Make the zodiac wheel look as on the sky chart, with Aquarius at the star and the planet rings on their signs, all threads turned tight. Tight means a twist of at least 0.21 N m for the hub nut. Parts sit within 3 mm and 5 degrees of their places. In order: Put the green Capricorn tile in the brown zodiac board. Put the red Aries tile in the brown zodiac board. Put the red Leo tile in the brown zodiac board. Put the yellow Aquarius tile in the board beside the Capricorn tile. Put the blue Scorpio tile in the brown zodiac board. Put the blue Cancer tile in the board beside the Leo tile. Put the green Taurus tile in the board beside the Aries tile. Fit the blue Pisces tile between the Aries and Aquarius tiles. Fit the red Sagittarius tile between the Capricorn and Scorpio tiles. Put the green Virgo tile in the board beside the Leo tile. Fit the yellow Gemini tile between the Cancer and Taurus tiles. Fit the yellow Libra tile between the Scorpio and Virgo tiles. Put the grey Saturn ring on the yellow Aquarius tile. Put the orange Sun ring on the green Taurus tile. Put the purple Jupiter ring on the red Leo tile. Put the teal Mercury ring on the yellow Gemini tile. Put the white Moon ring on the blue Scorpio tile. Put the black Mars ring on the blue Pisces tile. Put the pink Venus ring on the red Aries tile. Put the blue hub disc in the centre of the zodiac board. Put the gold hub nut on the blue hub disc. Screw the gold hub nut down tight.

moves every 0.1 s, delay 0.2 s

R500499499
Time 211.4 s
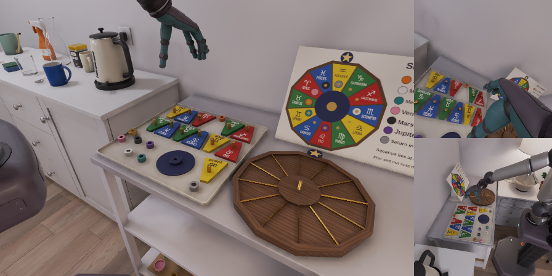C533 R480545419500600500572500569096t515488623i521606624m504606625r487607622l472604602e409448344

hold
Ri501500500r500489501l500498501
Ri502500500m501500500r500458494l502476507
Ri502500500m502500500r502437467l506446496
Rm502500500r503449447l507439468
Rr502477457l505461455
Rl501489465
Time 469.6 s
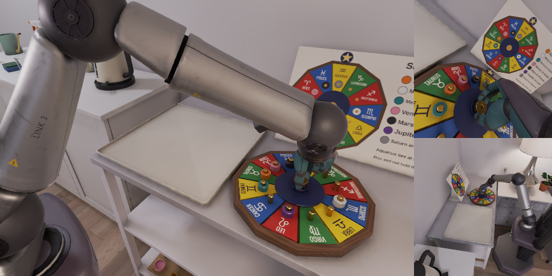C533 R553601359499600500559501580025t514526625i524566626m506566626r490541559l478541553e464509331

R499500499499562499500
R499500499499562499500
R499499499498562499500
R500497500498563499500t502507498m500495498r499501499e473571602
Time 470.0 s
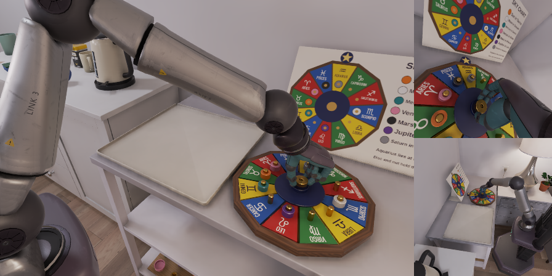C533 R553601358498600501598502522024t515527624i524567626m506567626r490542558l478541553e451507346

R500496501498564499500
R500496501497566499500
R499496501497566499500t499509498i499493498m500497499
R499497501498567499500
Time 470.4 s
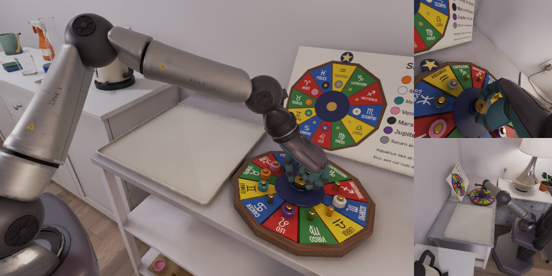C533 R553601358498600502589503454025t517526624i524567626m506565625r490542558l478541553e443524376

R499497500498566500500
R499498500498552500500
R499499499498532501500
Rt503509499
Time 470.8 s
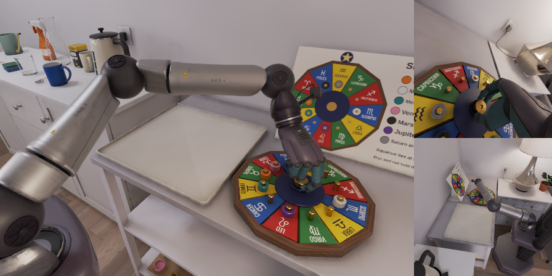C533 R553601358501600502536501407025t514526624i524566626m506566625r490543558l478541553e450546388

hold
R499499499500502500500
Rt502508498i499495499m501498499
R499499500t501507499
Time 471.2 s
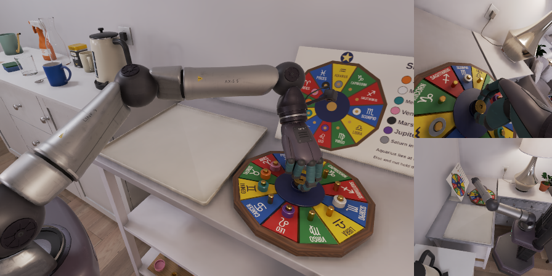C533 R553601358500600500517500401025t515526625i524566626m506566625r490543558l478541553e457551386

Rr500499501
R499499500500499500500t501504499i499497499m500499499r500500501
R500499499500496500500t500501500i500499500m500499500r500501500e498502502
R500499499500488500500t500498500i500501500m500501500r500501499e491498504
R500499499500470500500t500496500i500503500m500503500
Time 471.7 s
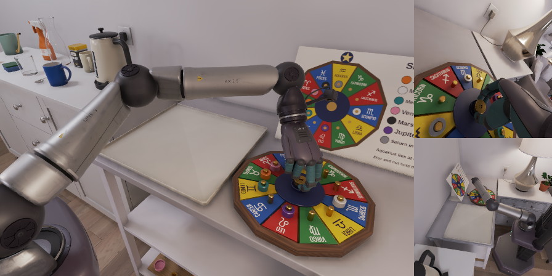C533 R553601358500600500518500402026t515526625i524567626m507567625r490542558l478541553e456551387

R500499500500452500500t500494500i500507500m500507500r500499500l500500501
R499499500500440500500r500500502l500499503e460453496
R498499499500434500500t500498499i499503499m500503500r500497504l500499504
R498500498500433499500t500501499r500497504l500500503
